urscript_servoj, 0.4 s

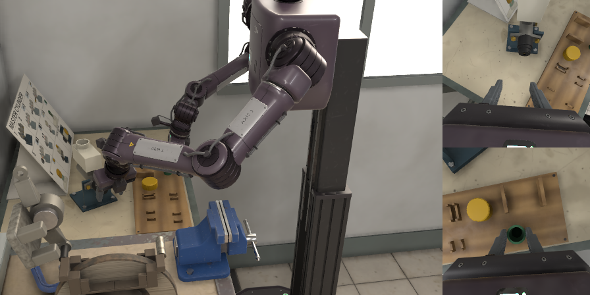R joints -17 45 -21 108 -31 -53 -106, 368 -258 847, 32 -2 -95, -6 -100 0, 38. L joints 46 27 -62 76 -56 -23 50, 546 28 930, 21 -42 -88, -89 -46 0, 56. Torso joints 893. Base. Camera 422 1439 1880, -12 -86 -49, -99 13 2
servoj([-0.2949, 0.7783, -0.3715, 1.8881, -0.5357, -0.9172, -1.8528]) # right
rq_move(166) # right
servoj([0.7968, 0.4686, -1.0844, 1.3332, -0.9723, -0.4004, 0.8751]) # left
rq_move(126) # left
set_torso([0.893])
set_base([0.000, 0.000, 0.0000])

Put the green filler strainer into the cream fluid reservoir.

servoj([-0.2981, 0.7359, -0.2161, 2.0017, -0.8238, -1.0025, -1.6942]) # right
rq_move(189) # right
servoj([0.7975, 0.4693, -1.0837, 1.3341, -0.9739, -0.4001, 0.8762]) # left
set_base([0.000, 0.000, -0.0004])
